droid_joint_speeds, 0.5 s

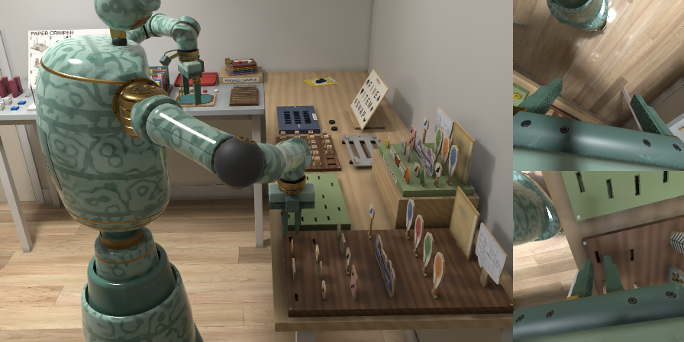R joints 96 77 -112 121 -127 82 -42, 376 -363 33, 0 0 -100, 91 -42 0, 18. L joints 112 61 -89 141 -113 113 -137, 320 222 220, 0 0 -100, 0 100 0, 110. Torso joints 306. Base. Camera -122 -1271 748, 36 81 -47, 91 -42 -2

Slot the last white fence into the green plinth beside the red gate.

[-0.05, 0.56, 0.03, -0.11, 0.08, -0.07, -0.65, 0.84, 0.00, 0.00, 0.00, 0.00, 0.00, 0.00, 0.00, 0.00, 0.000, 0.000, 0.000, 0.000]
